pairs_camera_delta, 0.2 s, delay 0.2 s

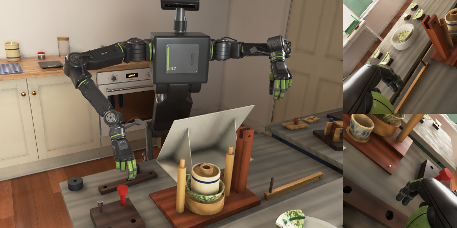R -175 232 1203, -4 92 38, 50 35 -79, 58, tips 15 10 124, 23 83 125, 6 83 125, -10 40 66, -22 39 60. L 437 -83 1270, -3 93 37, -5 -37 93, 54, tips 15 -12 124, 24 -81 126, 6 -82 125, -10 -40 66, -22 -39 60. Base. Camera 1483, 3 -93 -37

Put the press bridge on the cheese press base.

R: position x=+1 y=+3 z=+2 rotation rx=+0.0 ry=-0.9 rz=-0.4 grip=-1 thumb thumb_x=+0 thumb_y=+0 thumb_z=+0 index index_x=+0 index_y=+0 index_z=+0 little little_x=+0 little_y=+0 little_z=+0 | L: position x=+0 y=+0 z=+0 rotation rx=-0.1 ry=+0.0 rz=+0.0 grip=-1 thumb thumb_x=+0 thumb_y=+0 thumb_z=+0 index index_x=+0 index_y=+0 index_z=+0 ring ring_x=+0 ring_y=+0 ring_z=+0 little little_x=+0 little_y=+0 little_z=+0 | base forward=+0 left=+0 turn_left=+0.0
